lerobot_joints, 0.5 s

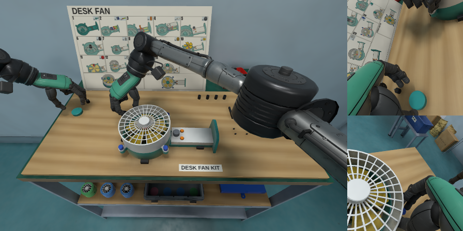R joints 89 -7 -84 41 114 -78 -75, 510 152 82, -2 -2 -100, -48 88 -1, 17, tips 15 31 125, 24 62 126, 6 63 126, -10 41 61, -22 39 58. L joints 79 63 -75 67 117 -66 -67, 567 382 60, 0 0 -100, -49 87 0, 51, tips 14 -14 125, 23 -80 126, 6 -80 126, -10 -40 66, -22 -39 59. Torso joints 223. Base. Head 0 40. Camera 149 0 470, 66 0 -75, 0 -100 0
{"right_j1.pos": 89.2, "right_j2.pos": -7.5, "right_j3.pos": -83.5, "right_j4.pos": 40.8, "right_j5.pos": 113.7, "right_j6.pos": -77.9, "right_j7.pos": -75.0, "right_grip.pos": 17, "right_thumb_x.pos": 14.7, "right_thumb_y.pos": 30.9, "right_thumb_z.pos": 124.8, "right_index_x.pos": 23.6, "right_index_y.pos": 62.3, "right_index_z.pos": 125.7, "right_middle_x.pos": 6.3, "right_middle_y.pos": 62.9, "right_middle_z.pos": 125.7, "right_ring_x.pos": -9.9, "right_ring_y.pos": 40.8, "right_ring_z.pos": 61.4, "right_little_x.pos": -21.7, "right_little_y.pos": 39.3, "right_little_z.pos": 57.5, "left_j1.pos": 78.9, "left_j2.pos": 63.5, "left_j3.pos": -75.3, "left_j4.pos": 67.4, "left_j5.pos": 117.2, "left_j6.pos": -66.1, "left_j7.pos": -66.7, "left_grip.pos": 53, "left_thumb_x.pos": 14.5, "left_thumb_y.pos": -14.3, "left_thumb_z.pos": 124.6, "left_index_x.pos": 23.4, "left_index_y.pos": -79.8, "left_index_z.pos": 125.7, "left_middle_x.pos": 6.3, "left_middle_y.pos": -80.0, "left_middle_z.pos": 125.8, "left_ring_x.pos": -10.2, "left_ring_y.pos": -40.1, "left_ring_z.pos": 66.0, "left_little_x.pos": -21.6, "left_little_y.pos": -39.1, "left_little_z.pos": 59.2, "t1.pos": 222.5, "forward.pos": 0.0, "left.pos": 0.0, "turn_left.pos": 0.0, "pan.pos": 0.2, "tilt.pos": 40.0}

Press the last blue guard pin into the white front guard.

{"right_j1.pos": 90.4, "right_j2.pos": -7.4, "right_j3.pos": -82.5, "right_j4.pos": 43.9, "right_j5.pos": 112.9, "right_j6.pos": -77.1, "right_j7.pos": -71.4, "right_grip.pos": 17, "right_thumb_x.pos": 14.7, "right_thumb_y.pos": 31.0, "right_thumb_z.pos": 124.8, "right_index_x.pos": 23.6, "right_index_y.pos": 62.2, "right_index_z.pos": 125.7, "right_middle_x.pos": 6.3, "right_middle_y.pos": 63.3, "right_middle_z.pos": 125.7, "right_ring_x.pos": -9.9, "right_ring_y.pos": 40.7, "right_ring_z.pos": 65.4, "right_little_x.pos": -20.9, "right_little_y.pos": 39.1, "right_little_z.pos": 59.8, "left_j1.pos": 78.9, "left_j2.pos": 63.5, "left_j3.pos": -75.3, "left_j4.pos": 67.4, "left_j5.pos": 117.2, "left_j6.pos": -66.1, "left_j7.pos": -66.8, "left_grip.pos": 53, "left_thumb_x.pos": 14.6, "left_thumb_y.pos": -14.1, "left_thumb_z.pos": 124.6, "left_index_x.pos": 23.4, "left_index_y.pos": -80.0, "left_index_z.pos": 125.8, "left_middle_x.pos": 6.3, "left_middle_y.pos": -80.1, "left_middle_z.pos": 125.8, "left_ring_x.pos": -10.2, "left_ring_y.pos": -40.0, "left_ring_z.pos": 66.0, "left_little_x.pos": -21.3, "left_little_y.pos": -39.1, "left_little_z.pos": 58.6, "t1.pos": 222.6, "forward.pos": 0.2, "left.pos": 0.0, "turn_left.pos": 0.0, "pan.pos": 0.2, "tilt.pos": 40.0}
